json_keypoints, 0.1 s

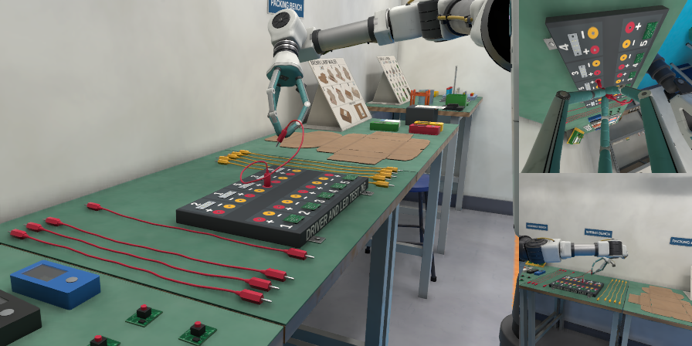R 514 -358 928, -24 61 -76, -72 41 55, 4, tips 0 -6 198, 8 1 199, -10 4 199. Base. Camera 96 605 1102, 43 -87 -25, -90 -44 1
{"arm": {"points": [542.0, -430.7, 1019.0, 522.2, -362.9, 921.2, 505.1, -353.1, 934.3], "thumb": [0.0, -5.6, 198.0], "index": [8.4, 0.6, 198.7], "middle": [-9.9, 4.0, 198.8]}, "base": [0.0, 0.0, 0.000]}

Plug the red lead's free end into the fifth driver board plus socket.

{"arm": {"points": [519.8, -468.0, 1016.1, 488.4, -400.3, 921.5, 476.8, -390.5, 934.5], "thumb": [0.0, -3.6, 197.1], "index": [-1.8, -2.9, 194.8], "middle": [-1.9, 2.0, 196.5]}}
